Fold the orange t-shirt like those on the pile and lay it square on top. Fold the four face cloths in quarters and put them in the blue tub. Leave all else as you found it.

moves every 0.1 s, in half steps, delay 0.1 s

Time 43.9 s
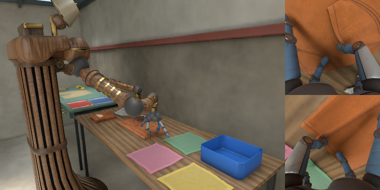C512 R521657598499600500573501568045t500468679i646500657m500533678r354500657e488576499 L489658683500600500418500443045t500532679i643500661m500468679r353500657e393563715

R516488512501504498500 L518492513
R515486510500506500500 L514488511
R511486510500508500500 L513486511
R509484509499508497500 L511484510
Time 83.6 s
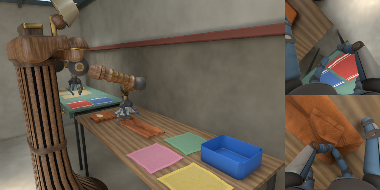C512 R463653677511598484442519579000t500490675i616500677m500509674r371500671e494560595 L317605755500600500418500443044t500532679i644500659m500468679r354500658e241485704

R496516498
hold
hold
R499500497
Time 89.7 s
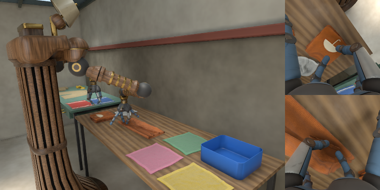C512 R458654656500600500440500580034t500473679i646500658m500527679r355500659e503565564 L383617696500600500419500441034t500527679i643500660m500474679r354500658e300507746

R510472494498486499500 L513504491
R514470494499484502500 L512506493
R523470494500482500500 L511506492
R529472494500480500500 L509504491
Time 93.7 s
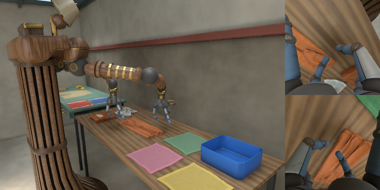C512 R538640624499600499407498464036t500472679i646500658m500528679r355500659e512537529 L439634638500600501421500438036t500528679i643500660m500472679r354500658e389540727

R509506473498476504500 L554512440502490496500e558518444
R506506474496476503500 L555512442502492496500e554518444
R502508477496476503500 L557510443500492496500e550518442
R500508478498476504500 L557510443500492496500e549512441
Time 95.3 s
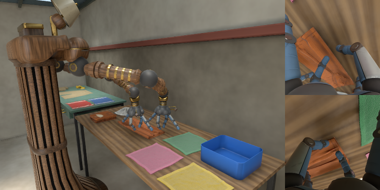C512 R537651608493599492440489421036t500472679i646500658m500528679r355500659e510540523 L488644593504600507438507422036t500528679i643500660m500472679r354500658e427550673

R493518496 L539518475e513504451
L537520478e512500452
L537522483
L535522484
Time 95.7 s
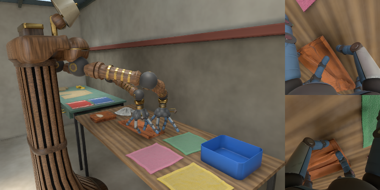C512 R536655607493599492440489421036t500472679i646500658m500528679r355500659e510543523 L498648588504600507440508421036t500528679i643500660m500472679r354500658e430551662

L531522486
L529522490
L525520490
L522516491
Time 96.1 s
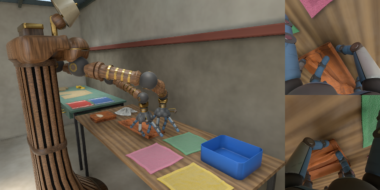C512 R536654607493599492440489421036t500472679i646500658m500528679r355500659e510543523 L505653585504600507440508421036t500528679i643500660m500472679r354500658e431553652

L512510495
hold
hold
hold
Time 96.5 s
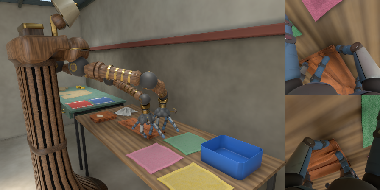C512 R536654607493599492440489421036t500472679i646500658m500528679r355500659e510543523 L508655584505600507440508421036t500528679i643500660m500472679r354500658e431555647

hold
hold
R496498500 L496500503
R495498502
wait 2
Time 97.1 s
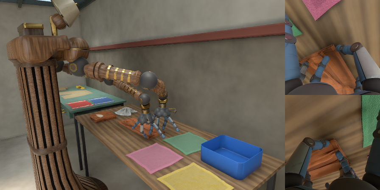C512 R536654607493599492440489421036t500472679i646500658m500528679r355500659e510543523 L507655585505600507440508421036t500528679i643500660m500472679r354500658e431555648

hold
R497502501 L496502503
R496506505 L496504505
R495508506e502500510 L497508505
R496510505 L497512505
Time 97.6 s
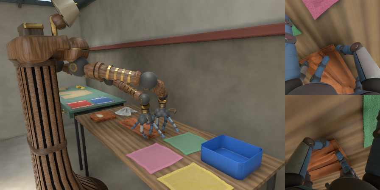C512 R536655608493599492440489421036t500472679i646500658m500528679r355500659e510543523 L507656585505600507440508421036t500528679i643500660m500472679r354500658e431555648

R496512505501500498500 L496512503
R494514504 L496512503
R497512501 L496512503
R498512499 L497512501
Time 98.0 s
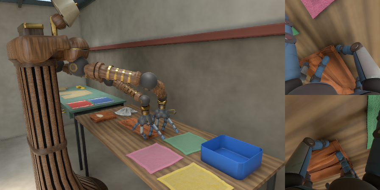C512 R535658608494599492440490421036t500472679i646500658m500528679r355500659e510544524 L507658586505600507440508421036t500528679i643500660m500472679r354500658e430556648

R497510501 L498510499
R496508500 L498508499
hold
Rt500499500
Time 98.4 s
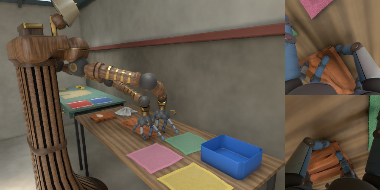C512 R535659608494600492440490421035t500473679i646500658m500528678r355500659e510545525 L507659586505600506440508421035t500527678i643500660m500472679r354500658e430557647

Rm500501501 Lt500502501
hold
Rt500501501m500498501 L499506502t500500501i503500498m500503500
R496504498t500505498i498500502m500491496r500500499 Lt500498499i502500498m500507497r501500501
R495504497499500502500t500513494i493500506m500481490r503500503 L500506504503500499500t500492496i498500502m500514493r507500506
R495504497496500503500t500520489m500472483r507500506 Lt500485493i492500506m500522488
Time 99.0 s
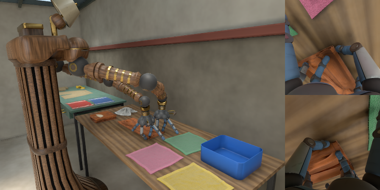C512 R535659608494600492440490421028t500476678i645500658m500523677r357500660e509545525 L507660586505600506440508421031t500525678i645500659m500475678r355500658e430558647

R496500498t500515492i492500506m500478487r508500506 L500504504504500497500t500484491m500524486r508500506
R496498498497500501500i492500506m500488494r509500507 Lt500489494i492500506m500516491r508500506
R495498497497500501500i492500506r507500505 L499498502502500496500t500494497i492500506r508500506
R495500497496500503500t500507497i492500505m500491495r507500505 L501498503i492500505m500508496r508500505
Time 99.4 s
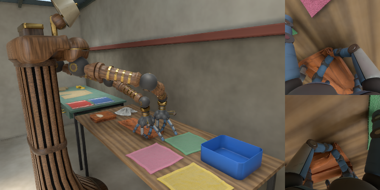C512 R535660608492599490440487421001t500487672i636500666m500507669r366500667e510545525 L508660587506599508440510421001t500513672i636500665m500492669r364500666e430558647

Rt500508496i492500505m500490494r504500503 L501500503503500499500t500493497i492500505m500509496r508500505
R496500498496500503500t500510495i492500505m500489494r504500502 L499500502504500497500t500491496i492500505m500510495r508500505e504492493
R497500496496500503500t500512495i492500505m500487494r501500500 L499500502504500497500t500489495i492500505m500511494r508500505
R496500498496500505500t500512494i492500505 L500500504504500497500t500487494i491500505m500513494r509500505
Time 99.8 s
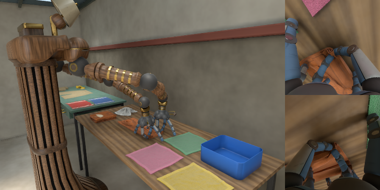C512 R534660607490599488440484421000t500487674i626500672m500507670r373500672e510545527 L508660587508599511440513421001t500514674i626500672m500494670r374500672e430557646

R496500500496500505500t500513493i494500503m500486492 L498502504504500495500m500514493
R496502498t500514492i497500501m500485490 L497500501504500495500t500487493r505500502
R495502497498500499500 L497500501504500497500t500486492i496500501m500516490r504500502
Ri498500501m500484489
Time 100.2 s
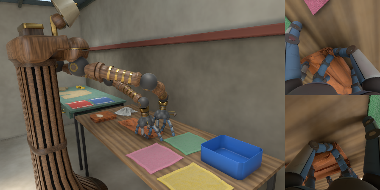C512 R534660607488598485441481422000t500488675i619500676m500507673r377500675e510546529 L509660588510599513440517422001t500513676i619500676m500493672r382500676e430556646

Ri496500501 Li497500501r502500501
R498502499
Lt500486491
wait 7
R504494493 L501494494
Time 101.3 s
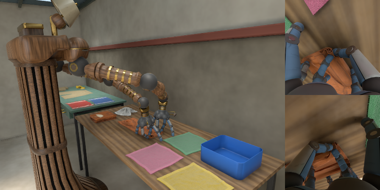C512 R534660606488598485441481422000t500488675i615500677m500508673r377500675e510546529 L509660588510599514440517422000t500512676i615500677m500492673r384500677e430556646

R511486487 L503484486
R515478483 L504476478
R515474483 L505474476
R516470486e504478493 L504470478
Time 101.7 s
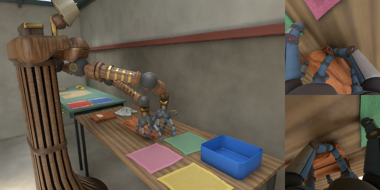C512 R537656604489598485441481422000t500488675i615500677m500508673r377500675e510544526 L510657584510599514440517422001t500513676i615500677m500492673r384500677e431555644

R517466488e504476495 L504466482
R509460495e505474498 L499460493501500498500
R496456503 L494456504
R489450513 L489450513e505472531
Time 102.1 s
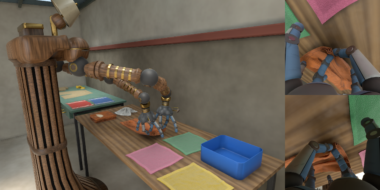C512 R539649602489598485441481422000t500488675i615500677m500508673r377500675e511539524 L510649582511598514440518422001t500513676i615500677m500492673r384500677e432551642

R488446516 L486446515e506468534
R484446519 L484446519e504470538
R481448522499500502500 L483448521e500474540
R479446525 L479448525e499474544
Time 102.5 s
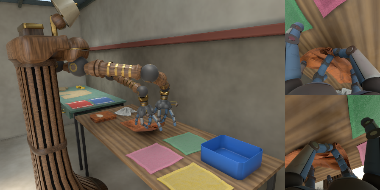C512 R537637605489598485441481422000t500488675i615500677m500508673r377500675e512532524 L508637585511598514440518422001t500513676i615500677m500492673r384500677e433544650

R477446529 L476446531e497472547
R473448533 L472450535e496472549
R471452537 L471452537e492476554
R468454542 L469454541e492474554
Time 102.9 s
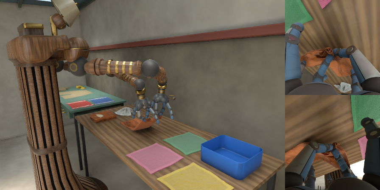C512 R532625612488598485441481422000t500488675i615500677m500508673r377500675e513526526 L503626592511598514440518422001t500513676i615500677m500492673r384500677e433538661

R466456546 L466458543
R463458549 L463460549
R459460551e505482540 L461462552
R459466553e505482545 L460466554
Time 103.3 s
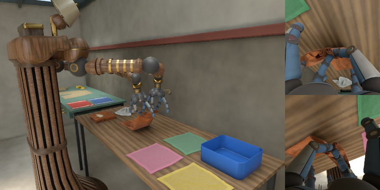C512 R525616622488598485441481422000t500488675i615500677m500508673r377500675e514522533 L496616602511598514440518422001t500513676i615500677m500492673r384500677e430533675

R458472555e504488546 L458472555
R455480556 L455482556
R456486559 L456486559
R453490560e501500558 L455490560e465490563
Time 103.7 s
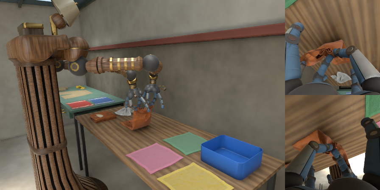C512 R516610634488598485441481422000t500488675i615500677m500508673r377500675e514519542 L487611614511598514440518422001t500513676i615500677m500492673r384500677e424529689

R454490562e495496560 L455490560e463490562
R452492561e498500559 L453492560e462492559
R453496560e498504559 L453498560e461492557
R456500559e493504559 L456500559
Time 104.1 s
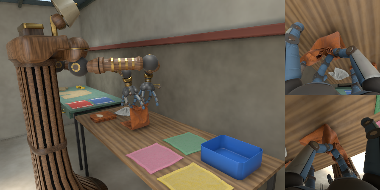C512 R506608647488598484441480422000t500488675i615500677m500508673r377500675e514519555 L477609627511598514440518422001t500513676i615500677m500492673r384500677e415528703

R454508558 L456508559
R455514556 L456514559
R457520557 L457520557
R459522553e487516558 L459524553e454506544
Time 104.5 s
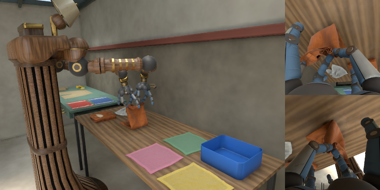C512 R496610660488598484441480422000t500488675i615500677m500508673r377500675e512521567 L468611640511598514440518422001t500513676i615500677m500492673r384500677e405528715

R460526550e485512557 L462526550e456502541
R462526546 L464526547
R465528545 L465530545
R468532542 L467534544
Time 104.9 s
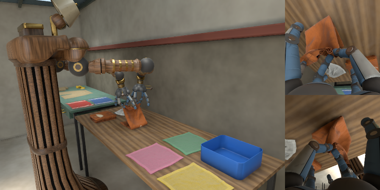C512 R488616671488598484441480422000t500488675i615500677m500508673r377500675e509524580 L460616651511598514440518422000t500513676i615500677m500492673r384500677e395529724

R467536540 L469536541e459512529
R472538535 L472538535e464512525
R473538532 L474536530e468514520
R477538529 L475536528e469516518
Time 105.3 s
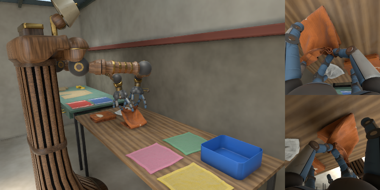C512 R482624679488598484441480422000t500488675i615500677m500508673r377500675e505530589 L453624659511598514440518422001t500513676i615500677m500492673r384500677e386533730

R479534525 L479536525e473516514
R481534522 L482536523e477516511
R484536519 L486536520e480518508
R486534515 L488534516e483516507
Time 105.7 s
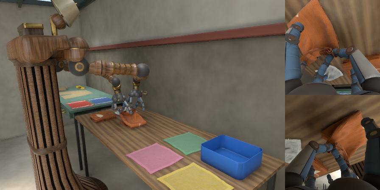C512 R478632685488598484441480422000t500488675i615500677m500508673r377500675e501535596 L449632665511598514440518422001t500513676i615500677m500492673r384500677e380536733

R489530513 L487530514
R490528511 L488528512
R491524509e489510519 L491524509
R493514505 L496514505
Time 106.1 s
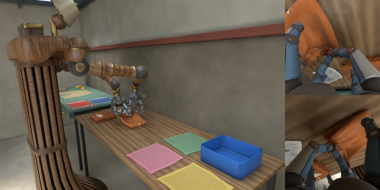C512 R476638688488598484441480422000t500488675i615500677m500508673r377500675e498539600 L447639668511598514440518422001t500513676i615500677m500492673r384500677e376540735

hold
R499500497 L499502497
hold
hold
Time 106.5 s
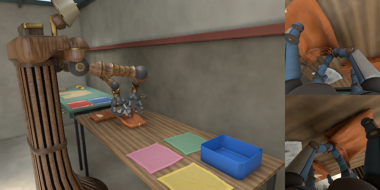C512 R475639689488598485441481422000t500488675i615500677m500508673r377500675e497539601 L447640668511598514440518422001t500513676i615500677m500492673r384500677e376541735

L498500499
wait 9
R501488494 L501488494
R504474491 L505474489
R509464486 L509464486e515476496
